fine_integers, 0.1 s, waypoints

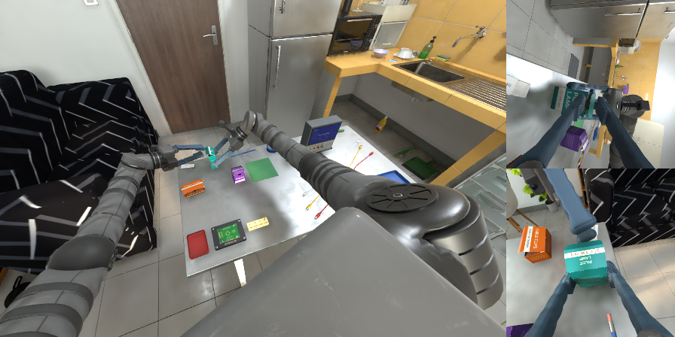R 667 -224 38, 21 74 -64, 96 -28 0, 51. L 683 -176 99, 9 -95 -30, -7 -31 95, 20. Camera 84 -44 624, 55 -38 -75, -57 -82 0
66699,-22390,3788,-19691,-14786,-9168,5072,68303,-17566,9867,18797,-45,1287,2036

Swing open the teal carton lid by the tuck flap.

66710,-22478,3843,-19820,-14676,-9191,4696,68010,-18800,10369,18780,-153,1317,2036
